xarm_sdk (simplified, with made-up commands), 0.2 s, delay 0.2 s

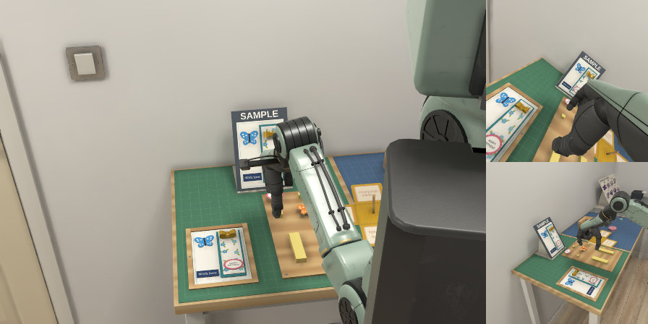R 588 286 128, 0 0 -100, 95 31 0, 45, tips 20 12 149, 20 100 150, 8 52 90, -13 48 80. Camera -413 145 891, 82 17 -55, 19 -98 -2
arm.set_servo_cartesian([587.7, 285.6, 127.8, 179.9, -0.2, 108.0])
arm.set_gripper_position(335)
arm.move_thumb(19.7, 11.8, 149.0)
arm.move_index(19.6, 100.3, 149.8)
arm.move_middle(7.8, 52.2, 89.6)
arm.move_ring(-13.3, 48.2, 79.6)

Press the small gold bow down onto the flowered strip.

finish()
